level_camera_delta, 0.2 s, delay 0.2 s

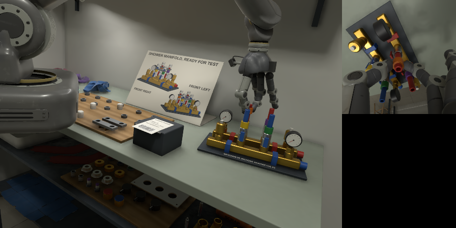R 288 180 760, 7 100 -3, 80 -4 60, 18, tips 0 -23 175, 30 99 175, 0 18 178, -30 106 172. Camera 330, 3 30 95, 99 -12 0

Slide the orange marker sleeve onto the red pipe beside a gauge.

R500525500500500500485t500505498i500500500m500494498r500502498
